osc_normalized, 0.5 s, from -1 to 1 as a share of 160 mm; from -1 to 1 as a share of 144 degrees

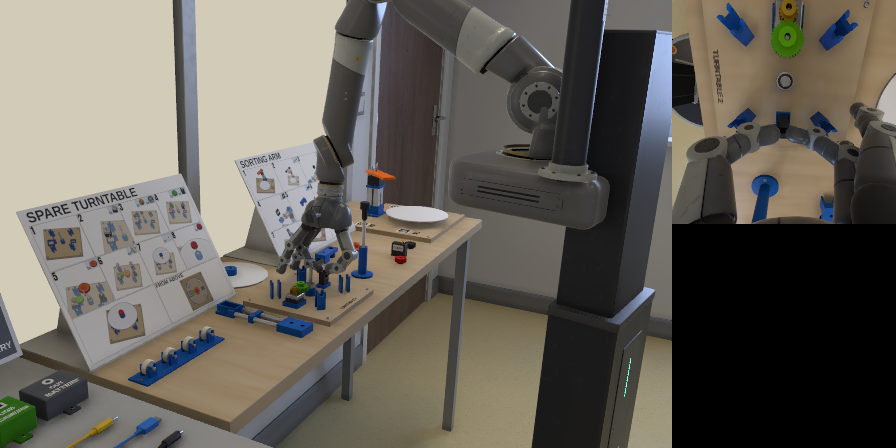R 495 105 849, -3 13 -99, 98 21 -1, 6, tips 0 -17 158, 30 94 176, 0 12 161, -30 95 176. Base. Camera -430 1189 1356, 61 -74 -27, -77 -64 3

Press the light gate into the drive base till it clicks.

[0.000, 0.000, -0.006, 0.000, 0.000, 0.000, 0.80, 0.000, -0.073, 0.033, 0.000, 0.000, 0.000, 0.000, 0.118, 0.054, 0.000, 0.000, 0.000, 0.000, 0.000, 0.000]
